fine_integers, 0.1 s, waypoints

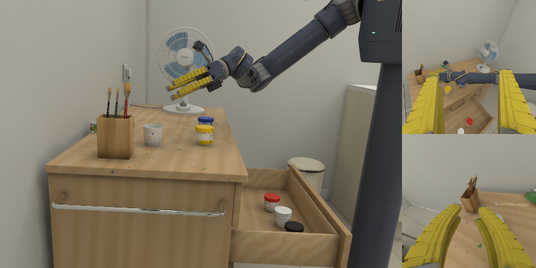R 790 -146 956, 93 11 -36, -3 -93 -36, 35. L 463 5 1248, 40 -88 -25, -84 -46 29, 110. Camera 1117 727 1060, -42 -87 -24, -90 42 5
78977,-14647,95580,-23533,3331,-15793,3458,46331,506,124773,18154,-8186,11584,11012

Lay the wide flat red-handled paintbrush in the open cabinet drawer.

85149,-14538,96370,-25058,4576,-14120,3376,46329,513,124775,18142,-8190,11576,11015
